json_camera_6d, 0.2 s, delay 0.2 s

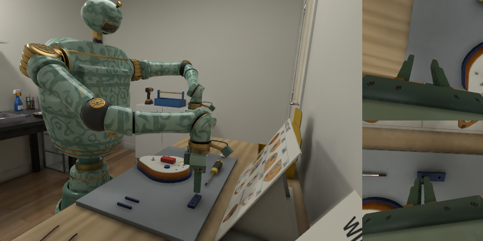R 51 210 668, -4 98 18, -14 18 -97, 8. L 63 62 1067, -4 98 20, -40 16 -90, 38. Base. Camera 1150, 4 -98 -19
{"right": {"position": [0.051, 0.210, 0.668], "rotation": [0.989, 0.066, -0.134, -0.143, 0.177, -0.974], "gripper": 0.008}, "left": {"position": [0.063, 0.062, 1.067], "rotation": [0.914, 0.114, -0.390, -0.404, 0.163, -0.900], "gripper": 0.038}, "base": [0.000, 0.000, 0.000]}

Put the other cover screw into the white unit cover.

{"right": {"position": [0.031, 0.138, 0.700], "rotation": [0.989, 0.068, -0.133, -0.143, 0.177, -0.974], "gripper": 0.000}, "left": {"position": [0.063, 0.062, 1.067], "rotation": [0.914, 0.114, -0.390, -0.404, 0.163, -0.900], "gripper": 0.038}, "base": [0.000, 0.000, 0.000]}
